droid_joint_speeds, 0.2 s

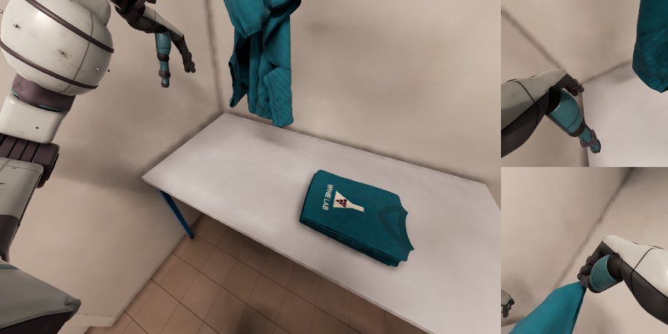R joints 144 21 -65 86 -107 60 -142, 717 163 863, 50 42 -76, 58 49 65, 0, tips 19 51 152, 30 59 154, 5 65 153. L joints 85 58 -22 107 63 -101 26, 710 427 439, 1 0 -100, -100 0 -1, 119, tips 22 14 152, 30 -130 154, 6 -130 154. Torso joints 459. Base. Head 17 46. Camera 205 24 618, 67 21 -72, 30 -96 0

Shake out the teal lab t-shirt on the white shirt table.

[-0.22, 0.01, -0.03, -0.01, -0.03, -0.06, -0.05, 1.00, 0.000, 0.000, 0.000, 0.000, 0.000, 0.000, 0.000, 0.000, 0.000, -0.18, -0.04, -0.04, -0.06, -0.05, 0.04, -0.03, 0.00, 0.000, 0.000, 0.000, 0.000, 0.000, 0.000, 0.000, 0.000, 0.000, 0.095, 0.000, 0.000, 0.00, 0.00, 0.00]
